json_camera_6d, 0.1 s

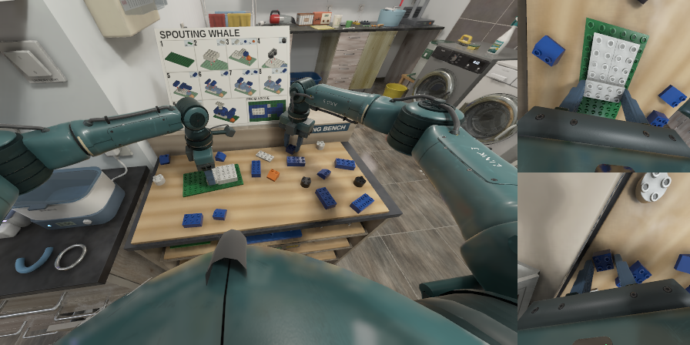R 128 -102 662, -1 67 75, 80 45 -40, 38. L -156 2 559, 0 67 75, 27 72 -64, 62. Base. Head -7 48. Camera 463, 0 -67 -74
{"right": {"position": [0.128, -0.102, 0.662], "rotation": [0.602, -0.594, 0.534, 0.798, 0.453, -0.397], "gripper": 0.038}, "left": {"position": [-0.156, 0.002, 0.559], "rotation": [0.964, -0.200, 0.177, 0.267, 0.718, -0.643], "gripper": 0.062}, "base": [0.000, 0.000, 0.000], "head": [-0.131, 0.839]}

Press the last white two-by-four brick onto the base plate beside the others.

{"right": {"position": [0.128, -0.102, 0.662], "rotation": [0.602, -0.594, 0.534, 0.798, 0.453, -0.397], "gripper": 0.038}, "left": {"position": [-0.156, 0.005, 0.562], "rotation": [0.964, -0.200, 0.176, 0.266, 0.718, -0.643], "gripper": 0.052}, "base": [0.000, 0.000, 0.000], "head": [-0.130, 0.838]}
